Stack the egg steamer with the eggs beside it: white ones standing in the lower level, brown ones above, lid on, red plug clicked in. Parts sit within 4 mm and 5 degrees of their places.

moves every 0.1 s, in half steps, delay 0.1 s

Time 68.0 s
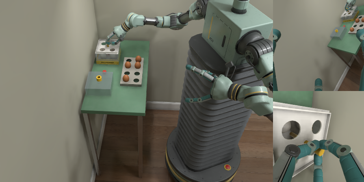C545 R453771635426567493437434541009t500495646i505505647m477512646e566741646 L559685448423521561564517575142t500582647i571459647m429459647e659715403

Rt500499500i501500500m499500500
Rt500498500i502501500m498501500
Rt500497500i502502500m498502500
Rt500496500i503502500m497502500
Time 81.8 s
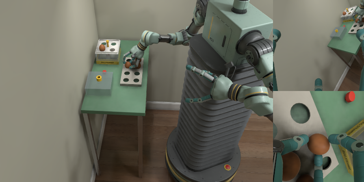C545 R487794606446584496452473583043t500471646i526515646m474515647e585759629 L559685448423521561564517575142t500582647i571459647m429459647e659715403

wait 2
Rt500504500i496498500m504498500
hold
Rt500504500i496498500m504498500
Rt500504500i501500500m501500500
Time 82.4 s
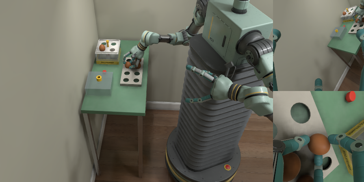C545 R487795606446584496452473583039t500473646i524514647m476514647e585759629 L559685448423521561564517575142t500582647i571459647m429459647e659715403

Rt500502499i496498498m504498498
Rt500505498i491495497m509495497
Rm508495497
hold
R502486500
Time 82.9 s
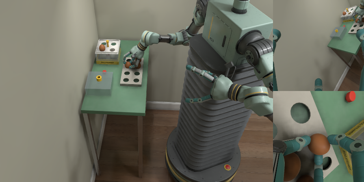C545 R487795606446584496452473583036t500475646i523514646m478513646e585759629 L559685448423521561564517575142t500582647i571459647m429459647e659715403

R502464500
R500434502
R497404506i494496497m507497497
R485392516498502498500
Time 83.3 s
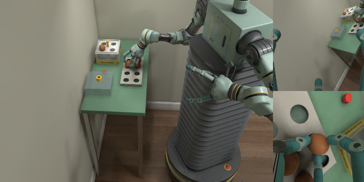C545 R487790606446584496452473583035t500475646i522513646m478512646e584758630 L559685448423521561564517575142t500582647i571459647m429459647e659715403

R464394532499502496500t500506498i492495497m509496497
R443410551501502494500t500507497i491495496m510496496
R426426567501502494500i490495496m510495496
R419438574501502494500t500507497
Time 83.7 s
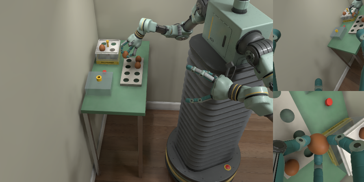C545 R482773610448585496452474584035t500475646i522513646m478512646e573752636 L559685447423521561564517575142t500582647i571459647m429459647e659715403

R416442575499504496500e417444521
R421460572499504496500e428456506
R426492567501502496500t500506498i493495497m508496497
R445524550501502496500t500504499i494496498m507497498
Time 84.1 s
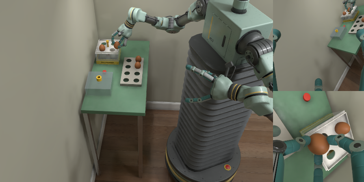C545 R468764622450587497453476585034t500475646i522513646m478512646e559742640 L559685448423521561564517575142t500582647i571459647m429459647e659715403

R469546529t500505498i493495497m508496497
R490544511t500506498i492495497m509496496
R500528502t500508497i491495496m510495495
Rt500505499i494497498m506497498
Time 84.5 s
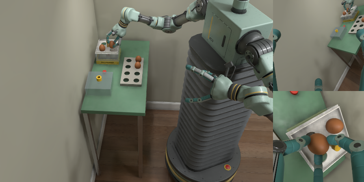C545 R460770629452588497453477585035t500475646i522513646m478512646e555741638 L559685448423521561564517575142t500582647i571459647m429459647e659715403

Rt500505498
hold
hold
R502506500502500498500
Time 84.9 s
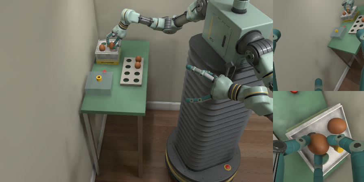C545 R461771629452588498453476585035t500475646i522513646m478512646e555742638 L559685448423521561564517575142t500582647i571459647m429459647e659715403

R500514498503500496500
R500522498503500496500
R500522498
R502514500
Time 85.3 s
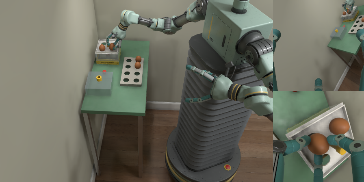C545 R460774629453589499452476585035t500475646i522513646m478512646e555742637 L559685448423521561564517575142t500582647i571459647m429459647e659715403

hold
hold
hold
R502498500t500503499i496497499m505497498
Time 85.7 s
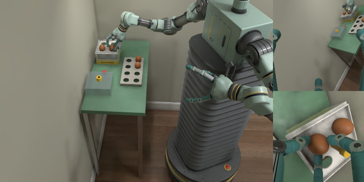C545 R460776629454589499452476585035t500475646i522513646m478512646e555743636 L559685448423521561564517575142t500582647i571459647m429459647e659715403

Rt500501500i499499500m502499500
Rt500499500i501500500m499500500
R502496500t500498500i502501500m498501500
Rt500498500m498501500
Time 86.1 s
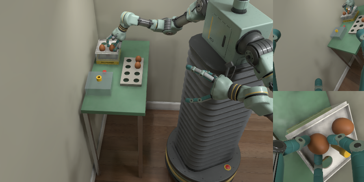C545 R460776629454589499452476585038t500473646i524514646m477513647e555743636 L559685448423521561564517575142t500582647i571459647m429459647e659715403

hold
Rt500499500m498501500
Rt500499500i501501500
R504494501t500498500m499501500
R514478498
R531462497500504500500
R562460490498514500500
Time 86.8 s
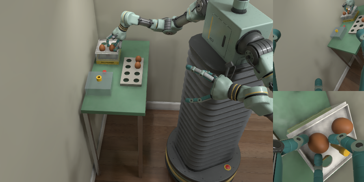C545 R461774628454589499452476585043t500470646i525515647m475514647e555743637 L559685448423521561564517575142t500582647i571459647m429459647e659715403

R594472483496524499500e562520517
R617492479494534501500e582534508
R626508477492536501500e593542499
R628518477492538501500e596542494
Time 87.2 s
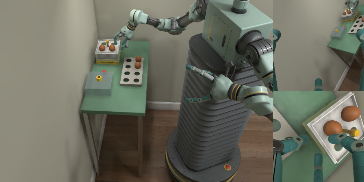C545 R477770626453588504465478591043t500470646i526515647m475514647e564745640 L559685448423521561564517575142t500582647i571459647m429459647e659715403

R628524477492538499500e598540486
R621534478492538499500
R609546480494536499500
R577556487496528499500
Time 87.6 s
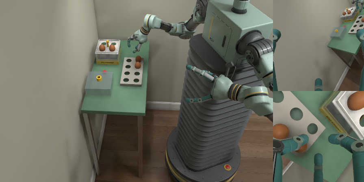C545 R498775622455589510486482598043t500470646i526515647m475514647e582753638 L559685448423521561564517575142t500582647i571459647m429459647e659715403

R544556491496518499500
R519540497498510500500
hold
hold
